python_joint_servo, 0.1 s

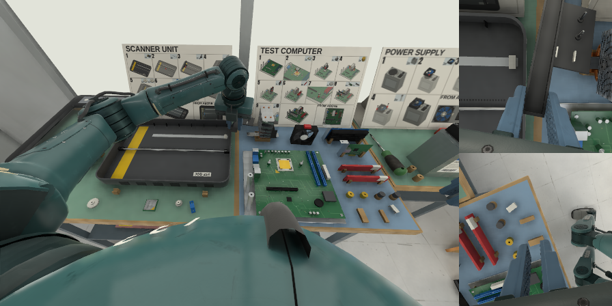R joints 103 83 -96 119 -85 96 -58, 358 -377 182, 0 -1 -100, -100 -6 0, 13. L joints 70 25 -69 85 61 -93 55, 553 111 97, 21 0 -98, 1 -100 0, 24. Torso joints 371. Base. Head 14 50. Camera 104 19 495, 62 15 -77, 24 -97 0
right.servo_j([1.802, 1.454, -1.667, 2.074, -1.486, 1.678, -1.012])
right.gripper.move(0.013)
left.servo_j([1.226, 0.433, -1.209, 1.480, 1.061, -1.625, 0.952])
left.gripper.move(0.024)
torso.move(0.371)
base.move(0.000, 0.000, 0.000)
head.move(0.243, 0.874)

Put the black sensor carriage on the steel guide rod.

right.servo_j([1.802, 1.454, -1.667, 2.075, -1.486, 1.678, -1.011])
left.servo_j([1.222, 0.410, -1.211, 1.496, 1.046, -1.646, 1.027])
left.gripper.move(0.000)
head.move(0.242, 0.871)
